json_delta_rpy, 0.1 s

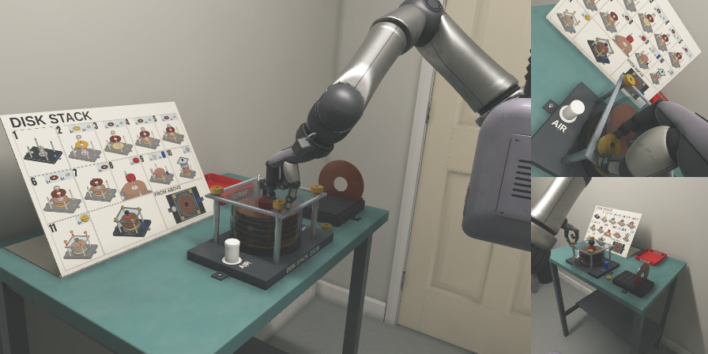R 410 112 142, 0 1 -100, 98 -21 0, 10, tips 13 24 104, 13 56 105, 6 36 59, -8 34 53. Base. Camera 48 738 388, 52 -81 -27, -84 -55 5

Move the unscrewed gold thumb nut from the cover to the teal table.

{"arm": {"position": {"x": -0.5, "y": 0.2, "z": 0.5}, "rotation": {"roll": 0.0, "pitch": 0.0, "yaw": 4.7}, "grip": 0.00, "ring": {"ring_x": 0.0, "ring_y": 0.0, "ring_z": -1.1}}}
